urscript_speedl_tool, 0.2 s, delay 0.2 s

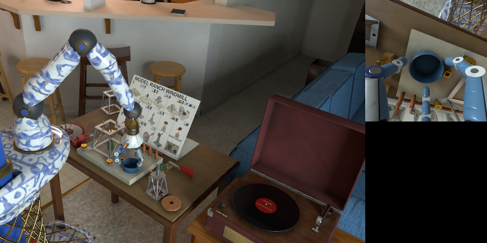R -145 937 1223, 0 100 -1, -68 0 73, 88, tips 0 -52 147, 45 26 147, -45 26 147. Base. Camera 1009, 4 51 86, 100 -8 0

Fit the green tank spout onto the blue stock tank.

speedl(in_tool([-0.001, 0.000, -0.003, 0.00, 0.00, 0.00]), a=5)
rq_move(96)
set_thumb([0.000, 0.000, 0.000])
set_index([0.000, 0.000, 0.000])
set_middle([0.000, 0.000, 0.000])
set_base([0.000, 0.000, 0.00])
